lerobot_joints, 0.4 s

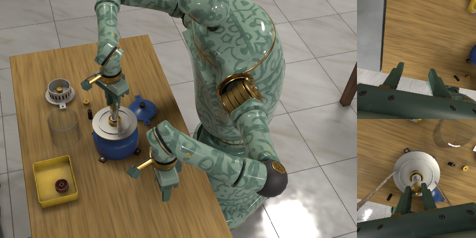R joints 130 2 -101 87 -97 100 -161, 488 53 208, 0 -1 -100, 52 -85 0, 22. L joints 155 82 -113 110 161 -143 87, 427 442 270, 0 -1 -100, 2 -100 1, 55. Torso joints 170. Base. Camera 636 1118 1361, -22 -62 -75, -96 28 5
{"right_j1.pos": 129.9, "right_j2.pos": 2.2, "right_j3.pos": -100.6, "right_j4.pos": 86.7, "right_j5.pos": -96.9, "right_j6.pos": 99.6, "right_j7.pos": -161.1, "right_grip.pos": 20, "left_j1.pos": 154.9, "left_j2.pos": 82.3, "left_j3.pos": -113.0, "left_j4.pos": 109.6, "left_j5.pos": 161.3, "left_j6.pos": -143.2, "left_j7.pos": 86.6, "left_grip.pos": 50, "t1.pos": 170.3, "forward.pos": 0.0, "left.pos": 0.0, "turn_left.pos": 0.0}

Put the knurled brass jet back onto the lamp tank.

{"right_j1.pos": 129.0, "right_j2.pos": 2.2, "right_j3.pos": -100.9, "right_j4.pos": 87.3, "right_j5.pos": -97.4, "right_j6.pos": 98.6, "right_j7.pos": -160.2, "right_grip.pos": 0, "left_j1.pos": 154.9, "left_j2.pos": 82.3, "left_j3.pos": -113.0, "left_j4.pos": 109.6, "left_j5.pos": 161.3, "left_j6.pos": -143.2, "left_j7.pos": 86.7, "left_grip.pos": 50, "t1.pos": 170.3, "forward.pos": 0.2, "left.pos": 0.2, "turn_left.pos": 0.0}
